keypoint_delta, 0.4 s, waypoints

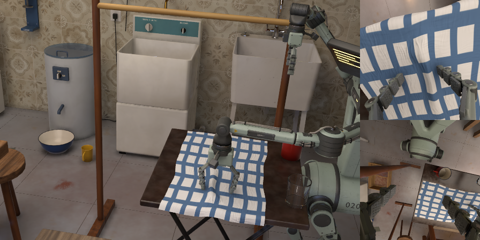R 483 565 1767, 0 100 0, -17 0 -99, 116. L 180 878 1335, 0 100 0, -99 0 17, 98. Camera 1664, 2 42 91, 100 -6 0

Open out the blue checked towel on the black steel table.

R499501500501499500501499500 L500503500505500497496500499
